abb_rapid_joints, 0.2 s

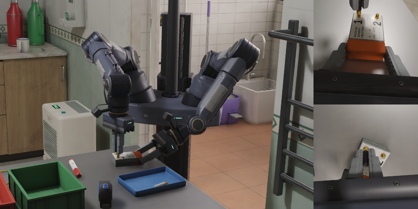R joints -2 70 27 48 -47 76 -115, 647 -85 880, 0 0 -100, -59 -81 0, 9. L joints 12 65 16 91 86 26 23, 592 -18 840, 40 -80 -44, -89 -45 0, 64. Torso joints 516. Camera 2257 308 1504, -95 -16 -27, -17 99 2
T_ROB_R: MoveAbsJ [-1.8,69.9,27.3,47.6,-47.1,76.2,-114.7], vmax, fine, tool0;
T_ROB_R: g_MoveTo 8.9;
T_ROB_L: MoveAbsJ [12.5,65.4,16.4,90.6,85.6,26.3,23.4], vmax, fine, tool0;
T_ROB_L: g_MoveTo 64.2;
Set_torso [516.3];

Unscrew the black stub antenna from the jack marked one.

T_ROB_R: MoveAbsJ [-0.8,70.4,30.3,47.8,-49.7,76.9,-134.3], vmax, fine, tool0;
T_ROB_R: g_MoveTo 23.9;
T_ROB_L: MoveAbsJ [12.3,65.4,16.3,90.5,85.3,26.4,23.7], vmax, fine, tool0;
T_ROB_L: g_MoveTo 54.5;
